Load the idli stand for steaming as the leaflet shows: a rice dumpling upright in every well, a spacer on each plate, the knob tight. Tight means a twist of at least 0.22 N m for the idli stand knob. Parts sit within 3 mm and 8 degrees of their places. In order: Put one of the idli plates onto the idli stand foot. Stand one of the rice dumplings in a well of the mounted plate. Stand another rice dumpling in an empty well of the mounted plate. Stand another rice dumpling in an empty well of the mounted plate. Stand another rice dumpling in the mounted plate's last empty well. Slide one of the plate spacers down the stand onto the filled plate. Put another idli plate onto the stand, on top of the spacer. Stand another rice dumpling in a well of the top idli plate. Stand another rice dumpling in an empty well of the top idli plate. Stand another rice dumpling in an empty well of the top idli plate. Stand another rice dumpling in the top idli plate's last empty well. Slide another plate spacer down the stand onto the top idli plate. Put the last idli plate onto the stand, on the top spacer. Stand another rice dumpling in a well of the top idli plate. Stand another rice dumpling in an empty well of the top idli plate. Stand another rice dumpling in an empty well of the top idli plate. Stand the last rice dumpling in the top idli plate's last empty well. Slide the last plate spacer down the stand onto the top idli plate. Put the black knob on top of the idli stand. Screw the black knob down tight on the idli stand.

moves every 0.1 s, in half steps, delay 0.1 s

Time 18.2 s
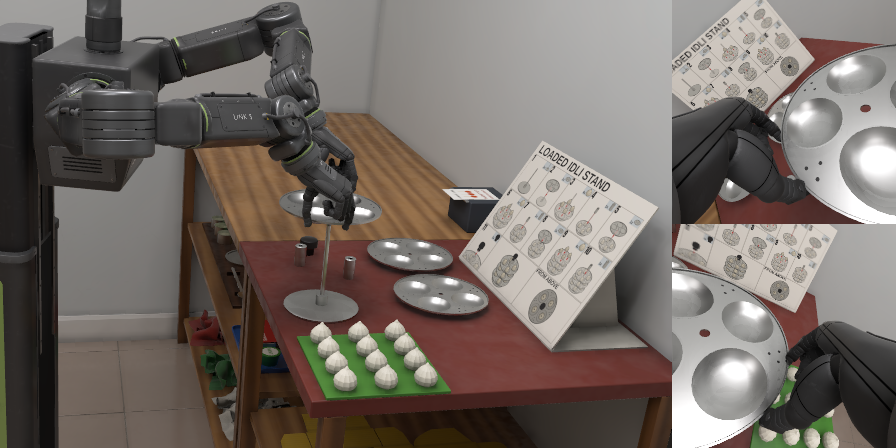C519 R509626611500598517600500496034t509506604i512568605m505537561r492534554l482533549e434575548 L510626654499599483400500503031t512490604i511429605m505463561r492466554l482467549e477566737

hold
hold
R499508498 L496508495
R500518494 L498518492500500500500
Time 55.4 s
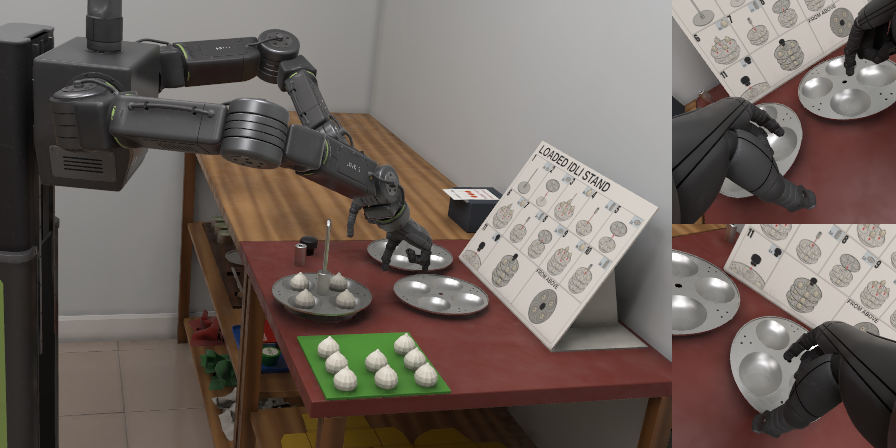C519 R549659654495598518598501522045t512500604i513578606m505537563r492534556l482533550e478586593 L534656689503595470401500489045t512500605i512422606m506464562r492466555l482467550e473584759

R524510576498514499500 L560516620513502500500
R526510574499514498500 L560516620513500500500e484516530
R526512574499514498500e516540583 L560518620515500500500e486522525
R525510570499512498500e510540578 L557518617513500500500
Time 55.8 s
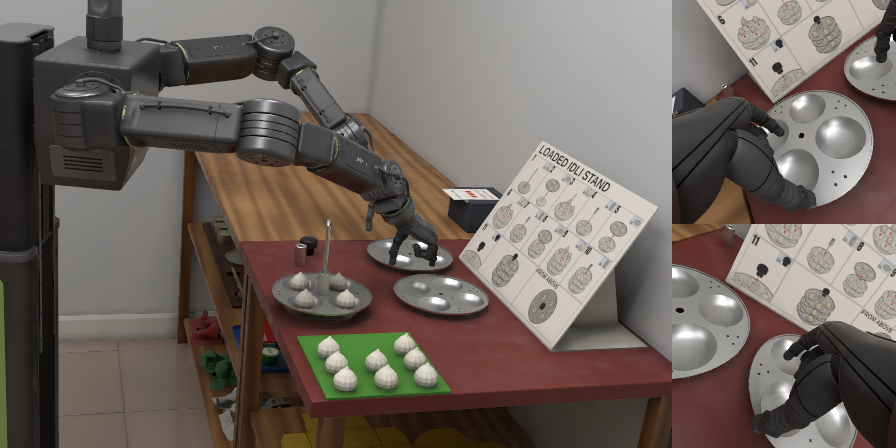C519 R553660665496598518599501515045t512500604i513578606m505537563r492534556l482533550e480588603 L544659707502597476400500490045t512500605i512422606m506464562r492466555l482467550e471584763

R521510563498512499500 L554516607513502500500e493526512
R514506548 L542512586510500499500e497530509
L523506551
R501500510 L509502522504500499500
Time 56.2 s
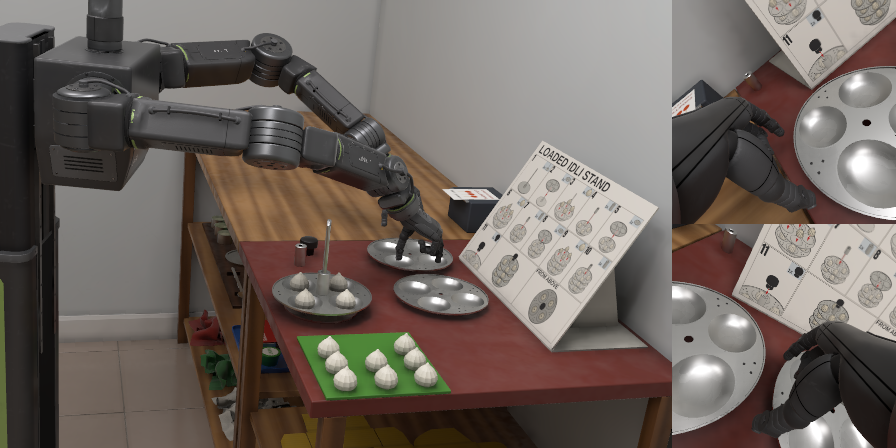C519 R557662675497599517600501509045t512500604i513578606m505537563r492534556l482533550e482593615 L552662724501598482400500491045t512500605i512422606m506464562r492466555l482467550e469588767

L501498504
hold
hold
hold
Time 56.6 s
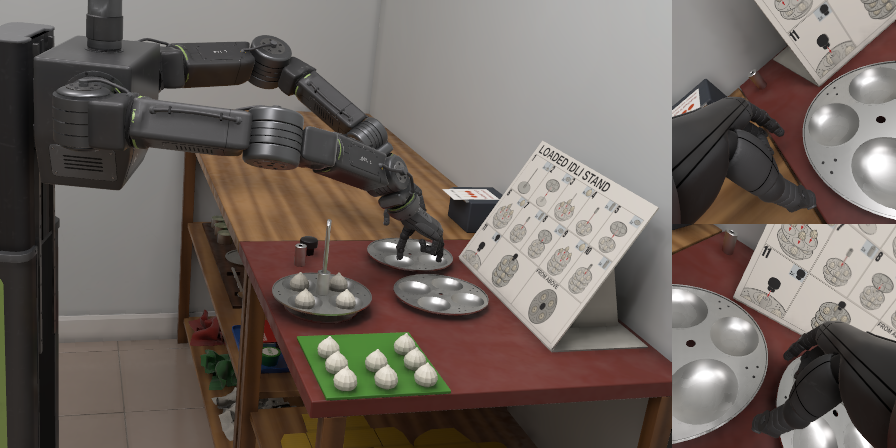C519 R557662676498599517600501509045t512500604i513578606m505537563r492534556l482533550e482594617 L553662726501598483400500491045t512500605i512422606m506464562r492466555l482467550e469589767

hold
R497498497 L496498495
R496498495
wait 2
L497498497
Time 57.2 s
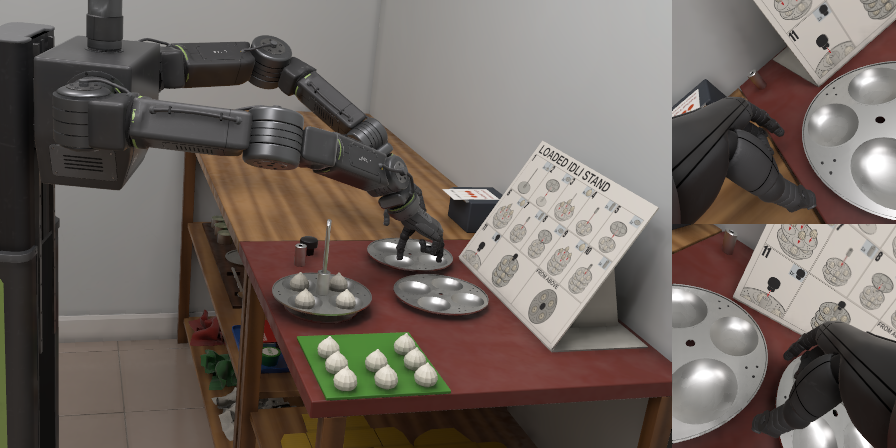C519 R557662675498599517600501509045t512500604i513578606m505537563r492534556l482533550e482594617 L553662725502599483400500491045t512500605i512422606m506464562r492466555l482467550e469589767

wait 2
R497512497501502498500t500506500i500496500 L497514497t500496500i500504500
R495528497 L496530495t500491500i500509500
R496540499i500496500 L496542495t500501500i500499500
R497542503502500499500t500504500i500496500 L498542494t500502500i500499500
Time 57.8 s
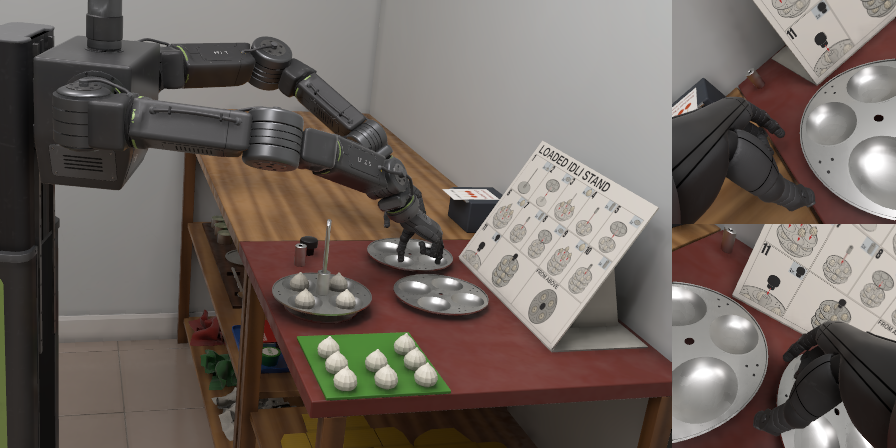C519 R557665675499599517600500508038t512505604i513575606m505537563r492534556l482533550e482596617 L553665725501598483400500491036t512495605i512427606m506464562r492466555l482467550e470592766

R495534506t500504500i500496500 L497532490t500499499i500502499
R497522509i500496500 L498520486t500498499i500502499
R494510514t500501500i500499500m500500499r500500499l500500499 L497510482t500497500i500503500
R494502516t500501500i500499500r500499500l500499500 L498504480t500499500i500501500
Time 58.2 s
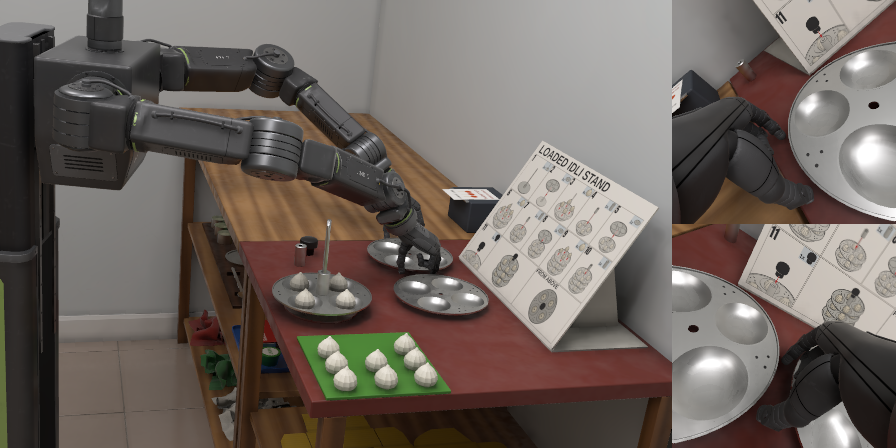C519 R557670676498598518600500508033t512508604i513571606m505537563r492534556l482533550e482599619 L553670724501598483400500491037t512495604i512428605m506464562r492466555l482467550e470594765

R495500512i500499500l500500499 Li500503500
R496494507r500500499 L499492490m500500499l500500499
R494466502m500500499 L497464490500502500500t501499500r500500499
R491432498t502502500 L495430489
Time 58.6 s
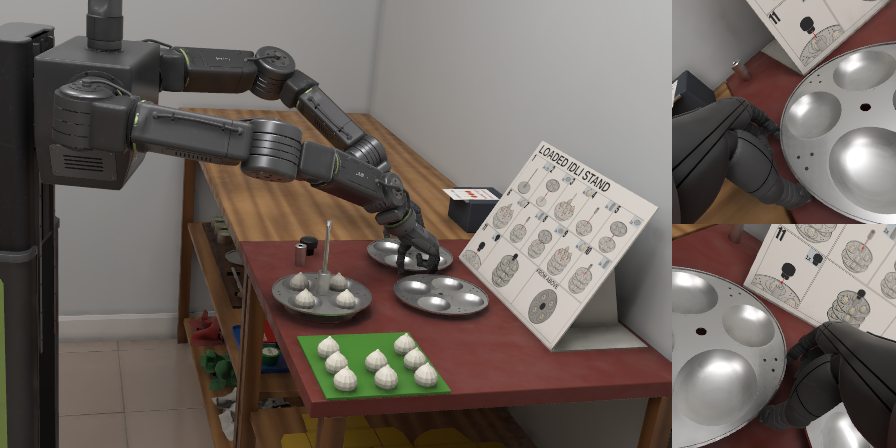C519 R557671678499598517600500508032t510508604i512570605m505537562r492534555l482533549e482599620 L553671722501599483400500491036t511495604i511429605m506464561r492466555l482467550e471594764

R487400491500502500500 L491400484t502498500e492444509
R481384485e499422461 L487386477500504500500e488440510
R474380474500502500500e494416452 L480382468e489436505
R466382464500502500500e489416443 L473382458500504500500e488440503
